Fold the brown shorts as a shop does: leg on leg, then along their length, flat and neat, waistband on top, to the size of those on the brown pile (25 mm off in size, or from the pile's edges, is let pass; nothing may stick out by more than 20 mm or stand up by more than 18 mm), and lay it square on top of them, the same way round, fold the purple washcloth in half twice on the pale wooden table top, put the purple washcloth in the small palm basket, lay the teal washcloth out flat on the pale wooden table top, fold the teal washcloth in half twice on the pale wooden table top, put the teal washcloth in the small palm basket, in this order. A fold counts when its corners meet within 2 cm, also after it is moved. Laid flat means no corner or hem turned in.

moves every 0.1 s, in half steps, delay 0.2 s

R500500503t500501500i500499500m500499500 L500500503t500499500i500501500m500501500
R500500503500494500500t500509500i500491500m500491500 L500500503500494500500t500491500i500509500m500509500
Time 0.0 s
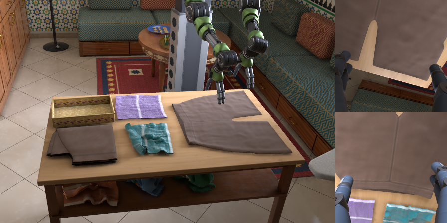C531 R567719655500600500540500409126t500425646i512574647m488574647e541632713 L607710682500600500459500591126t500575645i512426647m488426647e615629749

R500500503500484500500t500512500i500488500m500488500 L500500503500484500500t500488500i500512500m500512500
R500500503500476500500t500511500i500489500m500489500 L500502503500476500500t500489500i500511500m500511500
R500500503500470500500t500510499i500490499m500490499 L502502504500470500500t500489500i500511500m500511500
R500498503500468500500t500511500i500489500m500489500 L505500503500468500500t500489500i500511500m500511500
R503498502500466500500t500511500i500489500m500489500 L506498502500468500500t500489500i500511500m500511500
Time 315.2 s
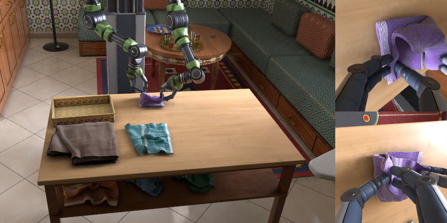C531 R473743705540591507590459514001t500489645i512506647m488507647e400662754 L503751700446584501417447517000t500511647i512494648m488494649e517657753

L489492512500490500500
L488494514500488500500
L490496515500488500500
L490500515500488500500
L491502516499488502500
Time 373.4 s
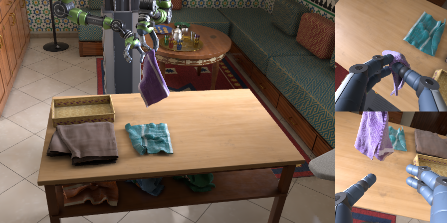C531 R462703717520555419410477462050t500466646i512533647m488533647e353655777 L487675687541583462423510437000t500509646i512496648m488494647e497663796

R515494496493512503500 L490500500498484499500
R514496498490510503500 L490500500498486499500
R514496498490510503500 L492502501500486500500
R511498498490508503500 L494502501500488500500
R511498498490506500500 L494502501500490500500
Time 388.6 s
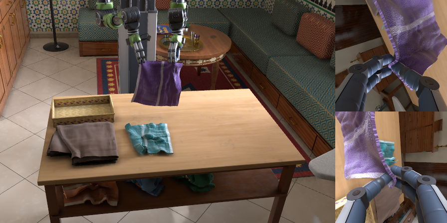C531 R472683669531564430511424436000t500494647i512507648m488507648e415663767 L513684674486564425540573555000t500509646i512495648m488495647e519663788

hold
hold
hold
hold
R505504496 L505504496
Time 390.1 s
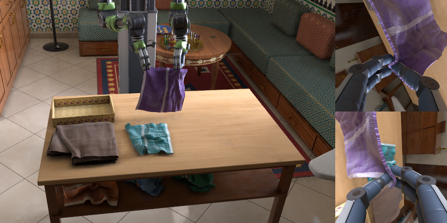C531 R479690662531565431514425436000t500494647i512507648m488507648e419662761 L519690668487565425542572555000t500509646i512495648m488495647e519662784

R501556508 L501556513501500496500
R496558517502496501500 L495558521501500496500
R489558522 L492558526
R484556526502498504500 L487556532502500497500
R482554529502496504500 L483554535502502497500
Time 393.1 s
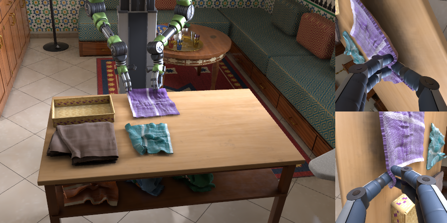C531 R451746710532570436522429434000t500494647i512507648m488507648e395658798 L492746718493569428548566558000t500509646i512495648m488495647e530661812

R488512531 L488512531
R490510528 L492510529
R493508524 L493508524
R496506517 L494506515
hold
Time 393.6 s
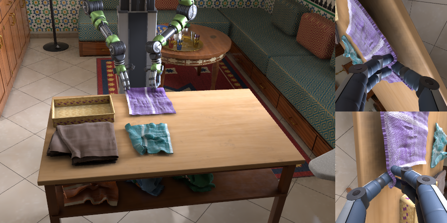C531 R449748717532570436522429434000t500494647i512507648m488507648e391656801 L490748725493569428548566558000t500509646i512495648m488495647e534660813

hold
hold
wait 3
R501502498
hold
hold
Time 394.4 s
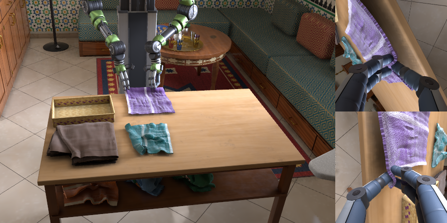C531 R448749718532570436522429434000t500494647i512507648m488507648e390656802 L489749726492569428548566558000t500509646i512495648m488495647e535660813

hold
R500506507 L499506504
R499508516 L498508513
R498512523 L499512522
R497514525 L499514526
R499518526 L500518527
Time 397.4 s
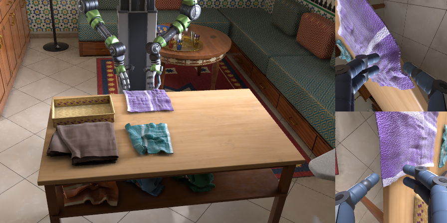C531 R447754728532570436522429433039t500471646i512528647m488527647e383654801 L489754736492569428548565558039t500529646i512472647m488473647e540659812

R496466512498480520500 L508466513507516483500
R500470500498474528500 L509472504509522477500
R501478498498472530500 L509478501509524477500
R500484497498470530500 L507484500509524477500
R501486498498470530500 L506486499509524477500
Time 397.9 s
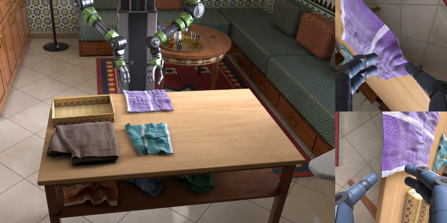C531 R445747732532572439536431437045t500469646i512531647m488530647e376652801 L490747741493573432559559556045t500532646i512470647m488469647e545657814

R501486498498468530500 L506486499509524477500
R503486500497468529500 L504486501509526477500
R500488500497466529500 L506488502509528477500
R500488500498466528500 L507488500509528477500
R501488498498466528500 L507488500509528477500
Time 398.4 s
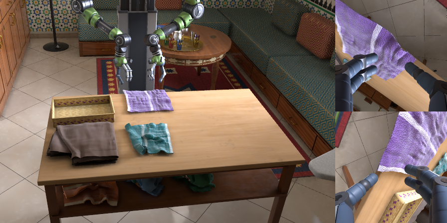C531 R445743732528579445565442450045t500469646i512531647m488530647e376653796 L492743741493579439578543546045t500532646i512470647m488469647e545657813

R501488498498466528500 L507488500506528477500
R501488498498464528500 L507490500506530477500
R500490500498464528500 L507490500506530477500
R500490500496464527500 L507490500508530479500
R503490500496462527500 L506490502507530480500
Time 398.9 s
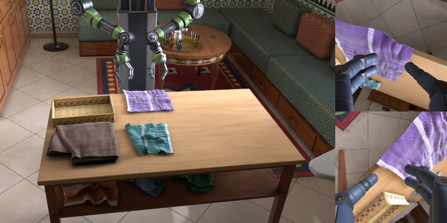C531 R445740732524584451588460475045t500469646i512531647m488530647e376654792 L493740741495584446594523526045t500532646i512470647m488469647e545658813

R503490500496462524500 L507490500504530481500
R501490498496460524500 L507490500504532481500
R500490500494460523500 L507490500504532481500
R500492500494460523500 L507492500502532480500
R501492498492462521500 L509492501501532481500
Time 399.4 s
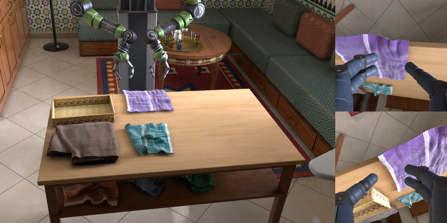C531 R445737732522587455597476502045t500469646i512531647m488530647e376655788 L495737741496587450599508506045t500532646i512470647m488469647e546657813

R501492498492462521500 L509494501500532483500
R501494498492460521500 L509494501500532483500
R500494500491460520500 L509494501498532482500
R500496500489460519500 L507494500498534482500
R500496500489460519500 L507496500498534482500
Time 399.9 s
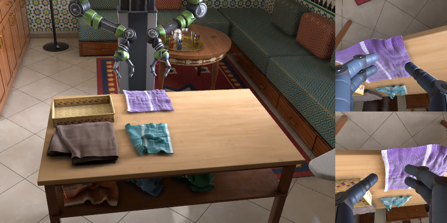C531 R446735731520588457594494533045t500469646i512531647m488530647e374655785 L497735742496588453598494481045t500532646i512470647m488469647e549656814

R501496498489460519500 L509496501495532482500
R501496498489460519500 L509496501495532482500
R501498498487460518500 L509498501494532481500
R500498500485460518500 L509500501494532481500
R500500500485462518500 L507500500493532483500
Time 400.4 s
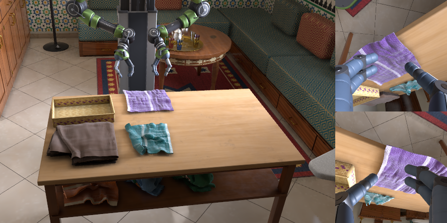C531 R446733731521588456577513563045t500469646i512531647m488530647e371654781 L499733742497588452586478454045t500532646i512470647m488469647e554654814

R500500500485462518500 L507500500493532483500
R500500500485462518500 L507500500493530483500
R500500500483462517500 L507500500491530481500
R500500500483464517500 L507500500491530481500
R500502500483464517500 L506500502491530481500
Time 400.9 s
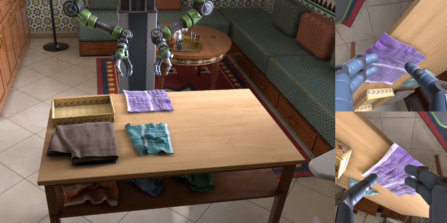C531 R446733731522585453551531580045t500469646i512531647m488530647e367652777 L501733741497585448568464437045t500532646i512470647m488469647e559652813

R500502500483464517500 L506502502489528480500
R500502500481464516500 L506502502489528480500
R500502500480466518500 L506502502489528480500
R500502500480466518500 L504502501489528480500
R500502500482468519500 L504504501489528480500
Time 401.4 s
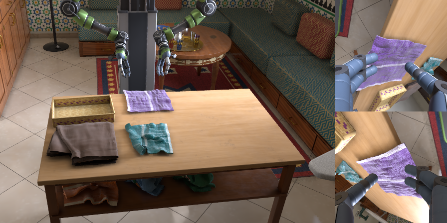C531 R446732730524581447522548585045t500469646i512531647m488530647e364650772 L502732741497582442546450427045t500532646i512470647m488469647e563650810

R500502500482468519500 L504504501489526480500
R502502501482468519500 L503502502489526480500
R500504500480470518500 L502502501489524480500
R500504500486480512500 L502502501492516487500
hold
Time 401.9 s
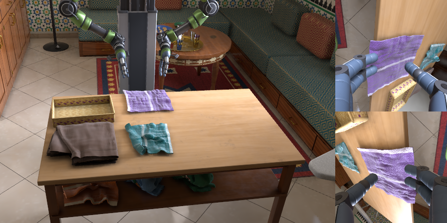C531 R446732730527577442493561579045t500469646i512531647m488530647e363649766 L503732741497577436521438424045t500532646i512470647m488469647e567649807

hold
hold
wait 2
R499506502 L500508500
R499520502e495514497 L500520500e503514502
R502538501e497532498 L499538502e504532501
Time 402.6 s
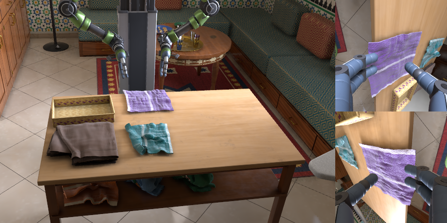C531 R446732730527576440485564575045t500469646i512531647m488530647e362649765 L503732741497576435515436425045t500532646i512470647m488469647e568649805

R502554501e497546500 L499554502e503546500
R502560501e500550500 L499562502e500550500
R500558500e498548499 L500560500e502548501
R500550500e494546498 L500550500e505546503
R499536502e487538498 L499534502e512538504
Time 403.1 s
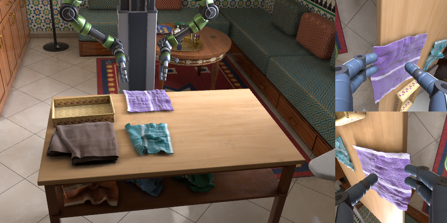C531 R446741730527576440485564575045t500469646i512531647m488530647e363657764 L503741741497576435515436425045t500532646i512470647m488469647e567656805

R499518502
hold
hold
hold
hold
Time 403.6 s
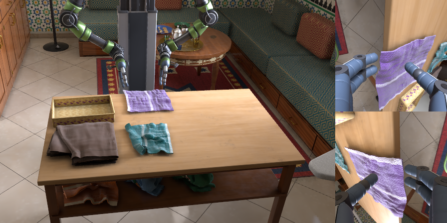C531 R446747730527576441486564575045t500469646i512531647m488530647e362664764 L503747741497576435515436425045t500532646i512470647m488469647e568664805

R500512500 L498512499
R500522500 L496522495
R501530498 L493530493
R502532497 L492534490
R500532493 L494534488
R502532490 L496534485
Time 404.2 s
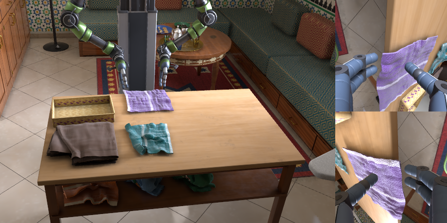C531 R446749730527576440485564575045t500469646i512531647m488530647e364665765 L503750741497576435515436425045t500532646i512470647m488469647e565665806

R503526485 L497528480
R505522482 L499524477
R503516478 L498516474
R504512476 L501512474
R503508478 L503508475
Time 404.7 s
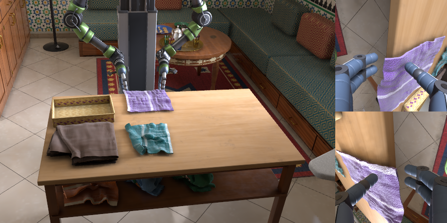C531 R447756727527576440486564575045t500469646i512531647m488530647e367667773 L501757737497576435515436425045t500532646i512470647m488469647e558668812

R504506481 L504506481
L502504487
hold
L501502498
hold
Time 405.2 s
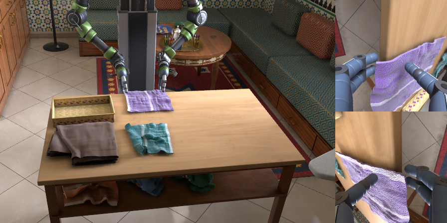C531 R448758723527576440486564575045t500469646i512531647m488530647e370668783 L502758732497576435515436425045t500532646i512470647m488469647e551669818

hold
Rt500509500i500491500m500491500 L500502503t500492500i500509500m500509500
R499500502t500513500i500488500m500488500 L499500504t500488500i500512500m500512500
R499500504i500488500m500488500 L499500504t500488500i500512500m500512500
R499500504t500504499i500497499m500497499 L499500504t500497499i500503499m500502499
R499500504t500503500i500497500m500497500 L499502504t500493498i500506498m500506498
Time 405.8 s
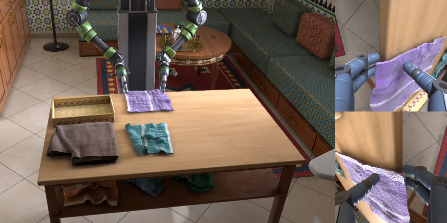C531 R448758723527576440486564575033t500475646i512525647m488524647e370668783 L502758732497576435515436425034t500526646i512476647m488475647e551669818

R499500504t500505498i500497499m500497499 L499502504t500494498i500506498
R498500506t500509497i500493498m500493498 L499500504t500493498m500506499
Rt500502500i500499500m500499500 L499500504t500500501i500500501m500500501
R499500504t500497501i500500501 L499500504t500500501i500500501m500500501
R499500504m500502501 L499500504t500496499i500503499m500503499
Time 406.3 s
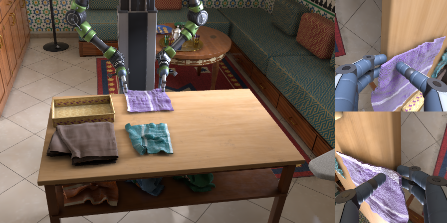C531 R447757723527576440485564575018t500483645i512518646m488518646e369668781 L502758733497576435515436425016t500516644i512484645m488483645e553669817

Rt500497501 Lt500502501i500499501m500499501
L499502502
Li500497501
hold
hold
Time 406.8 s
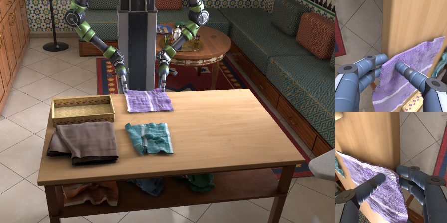C531 R447757724527576441485564575018t500482645i512517647m488517646e368667779 L502757733497576435515436425015t500516645i512485646m488484646e554669817

R500502503t500505500i500494500m500496500 L500502503t500496500i500505500m500505500
R500500503 L500500503i500505500
R500500503t500505500i500494500m500496500 L499500504t500495500m500506500
R499500504t500505500i500494500m500496500 Lt500495500i500505500m500506500
Rt500505500i500494500m500496500 L499500504t500495500i500505500m500506500
R499500504t500505500i500494500m500496500 Lt500495500i500505500m500506500
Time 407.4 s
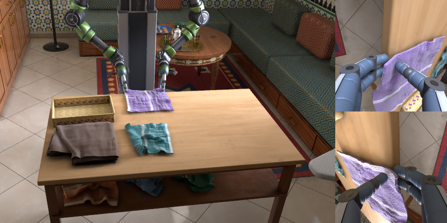C531 R447756725527576440486564575010t500486646i512512647m488513646e368667779 L502757734497576435515436425010t500514645i512487647m488487647e554668816

Rt500505500i500494499m500495500 L499500504t500495500i500505500m500506500
R499500504t500506500i500494499m500495500 Lt500495500i500505500m500506500
Rt500506499i500493499m500495500 Lt500494500i500505500m500507499
Rt500505499i500494499m500494500 Lt500498499i500506499
Rt500502499m500493500 Lt500496498i500503499m500505498
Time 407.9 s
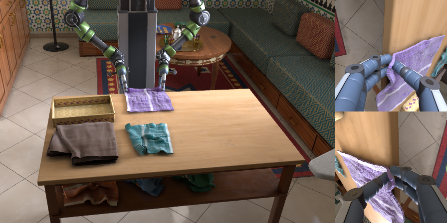C531 R447756725527576440486564575000t500491646i512506647m488509647e367667777 L501756735497576435515436425000t500509646i512493647m488493648e556668815

Ri500497498m500492499 Lt500492496i500506497m500509496
Rt500507497i500494497m500495497 Lt500490496i500507497
Rt500512495i500492496m500494496
Rt500513495i500491497m500493496
hold
hold
